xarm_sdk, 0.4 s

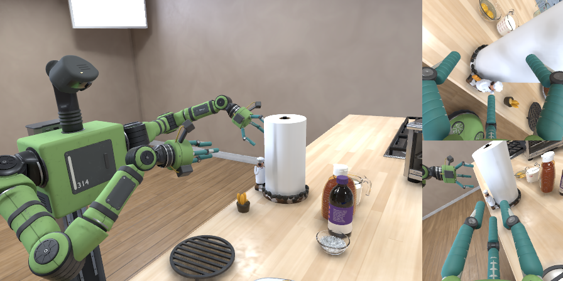R 417 220 265, 22 96 -16, 97 -20 16, 29. L 387 622 206, 82 6 -57, 57 -22 79, 102. Camera 960 -456 545, -60 75 -28, 79 60 -7
right.set_servo_cartesian([417.4, 219.9, 265.2, 134.9, -77.2, 122.8])
right.set_gripper_position(240)
left.set_servo_cartesian([386.8, 621.7, 205.9, 125.6, -12.3, 85.3])
left.set_gripper_position(850)

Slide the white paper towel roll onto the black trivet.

right.set_servo_cartesian([448.9, 322.7, 220.8, 133.1, -84.5, 122.6])
left.set_servo_cartesian([428.6, 676.5, 203.9, 107.6, -20.8, 81.5])
